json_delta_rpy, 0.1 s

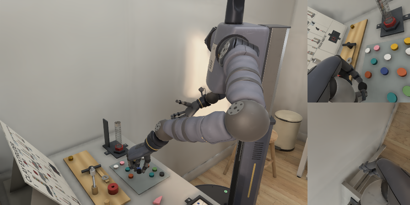R 272 -201 96, 94 32 12, 20 -25 -95, 96, tips 15 -12 123, 21 106 124, 4 106 125, -13 107 122, -28 104 102. L 405 310 63, 0 0 -100, -99 16 0, 7, tips 15 -30 124, 16 -61 125, 7 -44 68, -10 -41 60, -21 -41 55. Base. Camera 279 1027 638, 9 -92 -38, -100 -10 0

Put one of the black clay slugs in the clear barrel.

{"left": {"position": {"x": 8.5, "y": -14.0, "z": 13.8}, "grip": 0.00, "middle": {"middle_x": 0.0, "middle_y": -0.1, "middle_z": -1.6}, "ring": {"ring_x": -0.9, "ring_y": -1.0, "ring_z": -0.5}, "little": {"little_x": 0.1, "little_y": -0.3, "little_z": -1.2}}}
